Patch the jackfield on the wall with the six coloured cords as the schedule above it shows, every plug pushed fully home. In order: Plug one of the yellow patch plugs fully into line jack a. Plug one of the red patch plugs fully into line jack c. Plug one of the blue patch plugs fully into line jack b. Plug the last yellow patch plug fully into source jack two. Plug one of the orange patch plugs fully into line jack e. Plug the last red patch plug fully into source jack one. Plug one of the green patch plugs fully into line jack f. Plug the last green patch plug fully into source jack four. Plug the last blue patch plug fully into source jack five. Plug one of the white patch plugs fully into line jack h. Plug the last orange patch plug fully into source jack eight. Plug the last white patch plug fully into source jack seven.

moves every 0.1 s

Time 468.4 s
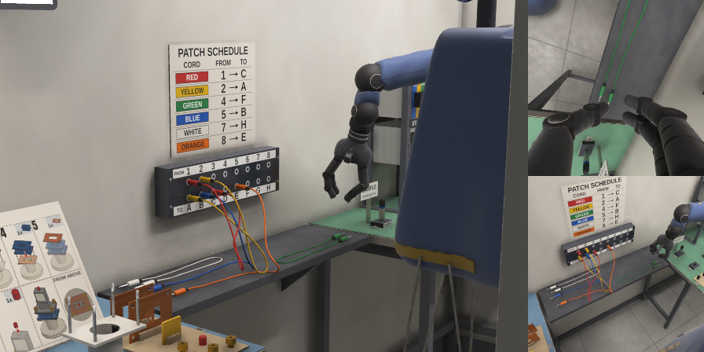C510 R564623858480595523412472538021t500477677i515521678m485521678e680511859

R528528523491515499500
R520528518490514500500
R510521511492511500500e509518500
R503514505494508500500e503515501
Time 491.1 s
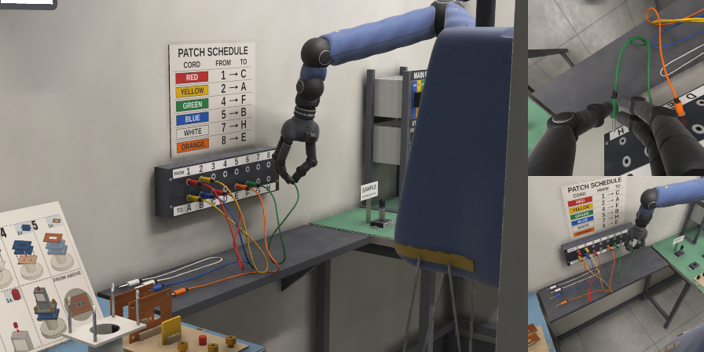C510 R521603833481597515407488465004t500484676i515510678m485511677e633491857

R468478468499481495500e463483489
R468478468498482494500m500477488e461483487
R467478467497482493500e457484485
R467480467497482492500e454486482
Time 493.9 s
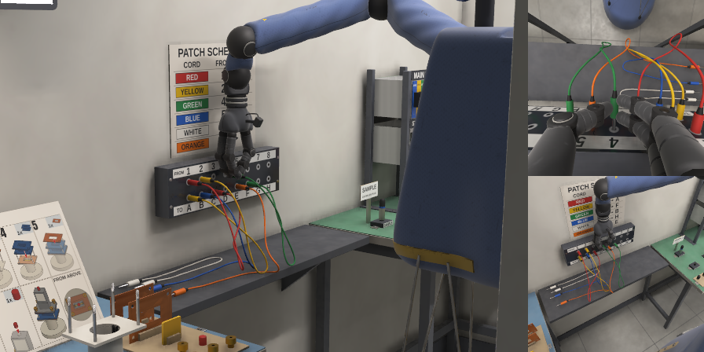C510 R484597814500600500436499423004t500484676i515510678m485511677e586478838

R497498502
R496498502
R496499502
R495499502
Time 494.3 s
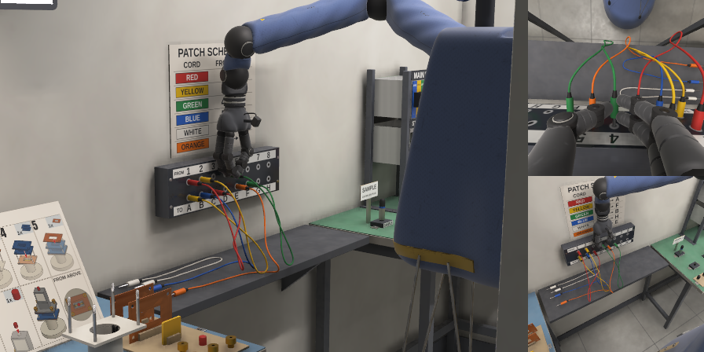C510 R483597815500600500436499423004t500484676i515510678m485511677e585479838

R494499503
R495499503
hold
hold
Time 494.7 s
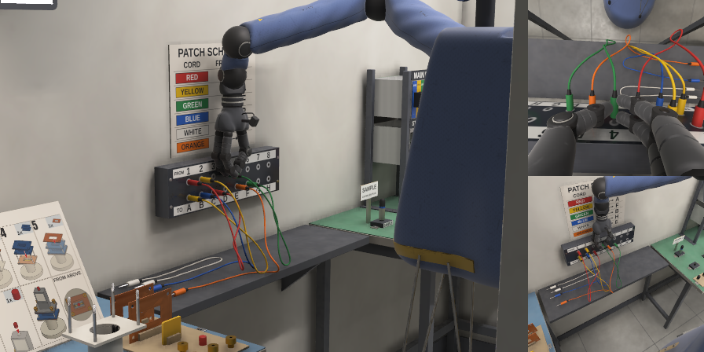C510 R482597816500600500436500423004t500484676i515510678m485511677e584479837

hold
hold
hold
R499499500t500515494i500487495m500488495
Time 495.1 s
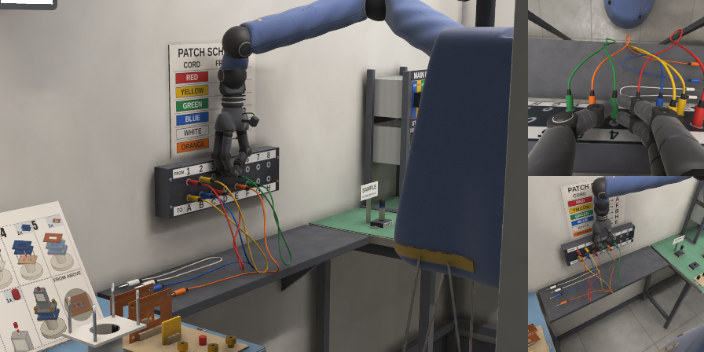C510 R482597816500600499436500423004t500484676i515510678m485511677e584479837

R500499499500500500500t500501500i500499500m500499500
R501499498t500499500i500501500m500501500
R502499498t500497500i500502500m500502500
R503499497t500497499i500503499m500503499
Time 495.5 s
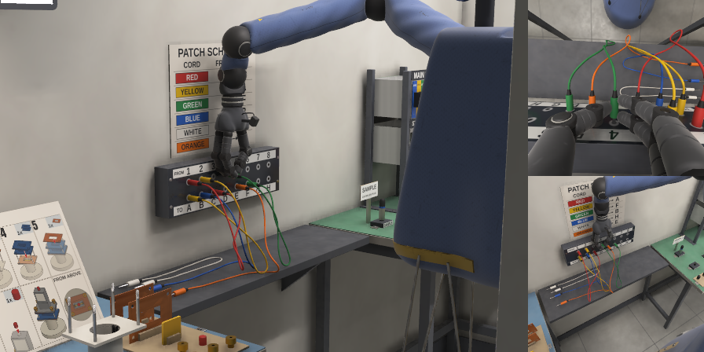C510 R482597816500600499436500423009t500481676i515512678m485513678e584479837

R503499497t500495500i500508500m500506500
R505500496500499500500i500509499m500507500e500500500
R506500495500498500500t500499500i500506500
R506500494501498500500t500501500m500502500
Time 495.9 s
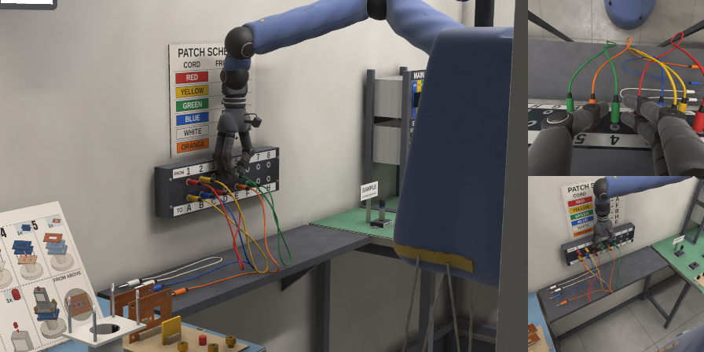C510 R484598815500600499437499422021t500477676i515520677m485520678e585478838

R505500495501498500500
hold
R501499498
hold
hold
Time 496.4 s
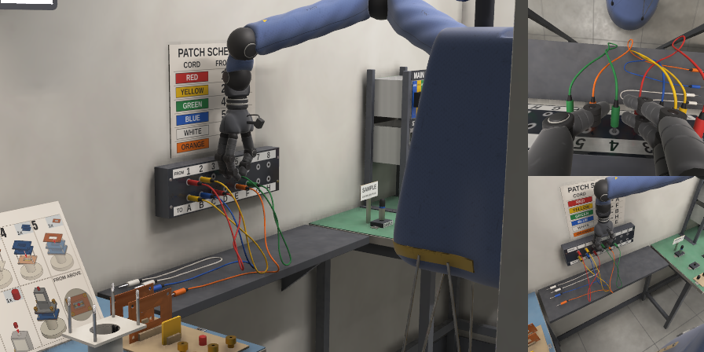C510 R485598814500600500439500421020t500478676i515521678m485520678e586478838

Rt500504500i500496500m500496500
hold
Rt500504500i500496500
Rt500504500i500496500m500496500
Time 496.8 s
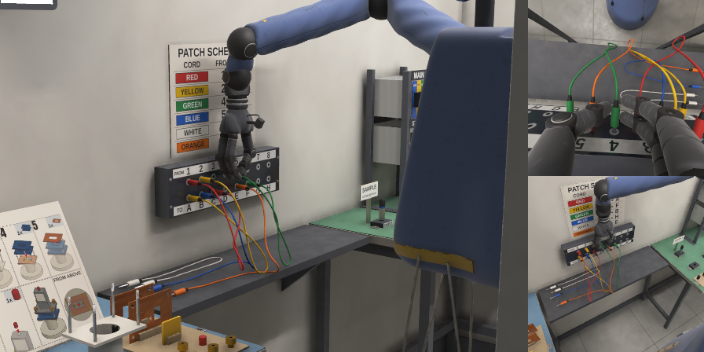C510 R485598814500600500439500421012t500482676i515517678m485517678e586478838

Rt500504500i500496500
Rt500499500i500496500m500501500
Ri500496500
Ri500496500
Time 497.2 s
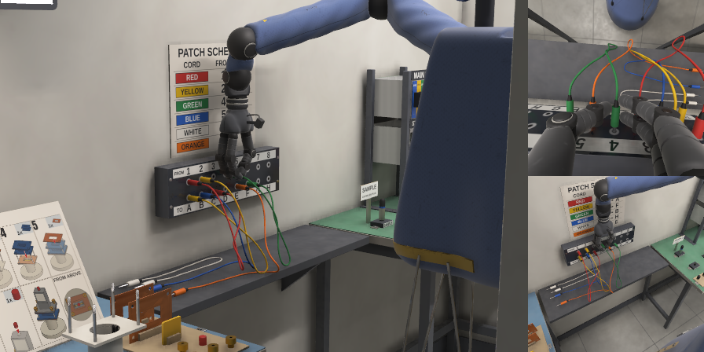C510 R485598814500600500439500421011t500482676i515513678m485517678e586478838

Ri500495500
Rt500511496i500493497m500492497
Rt500523489i500484492m500483493
Rt500527487i500480490m500479492
R499499500t500526487i500480490m500481492
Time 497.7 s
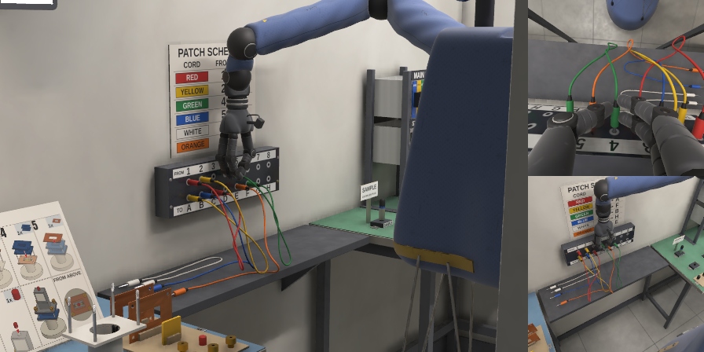C510 R485598814500600500439500421005t500485675i515511677m485514677e586478838

R496499501t500526487m500481492
R493498503t500528485i500478489m500479491
R491499506t500529484i500477488m500478490
R490499507
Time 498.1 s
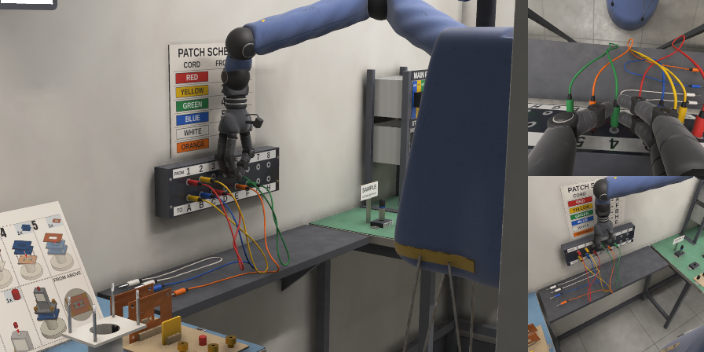C510 R484598815500600500439500421005t500485675i515511677m485514677e584479837

R490499506
R493499504
hold
hold
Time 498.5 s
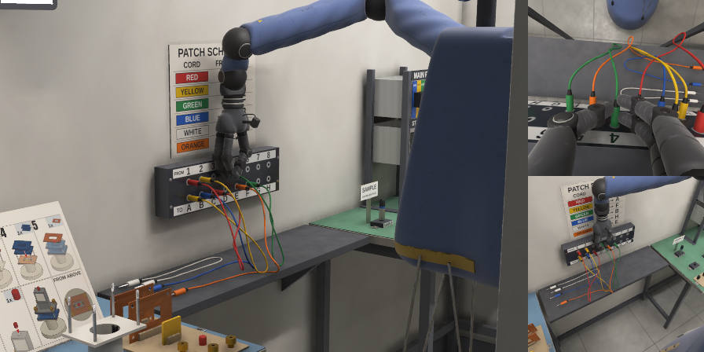C510 R482598816501600500439500421005t500485675i515511677m485514677e583479837

hold
hold
hold
hold
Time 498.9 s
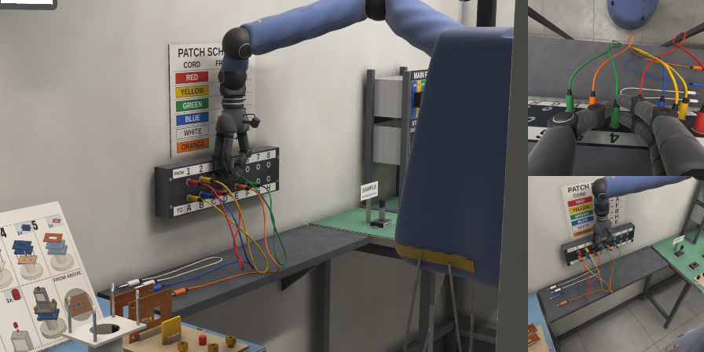C510 R482598816501600500439500421005t500485675i515511677m485514677e583479837

hold
R496499502t500525487i500481490m500481492
R497499501t500512495i500493496m500492497
R498499501t500497500i500506500m500504501
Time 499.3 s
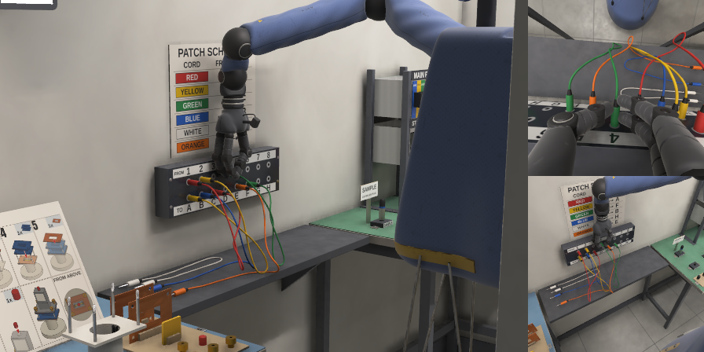C510 R482598816501600500439500421005t500485675i515511677m485514677e583479837

R499499500t500493501i500510500m500507501
R500499499t500492501i500511501m500507501
R503498496t500493502i500507501
R506492493t500498501i500502501
